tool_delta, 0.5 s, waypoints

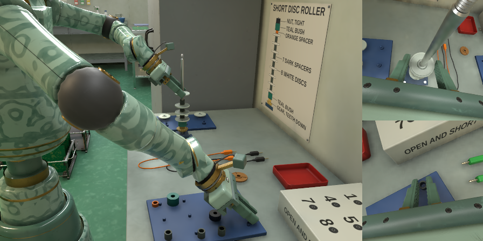R 162 472 593, 72 70 -6, -8 -1 -100, 16. L 1 304 1036, 72 69 -2, -2 -1 -100, 50. Base. Camera 501, 0 37 93, 100 0 0

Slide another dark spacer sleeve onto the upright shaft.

R529475458500500500495 L489500510500500500513 B500500500
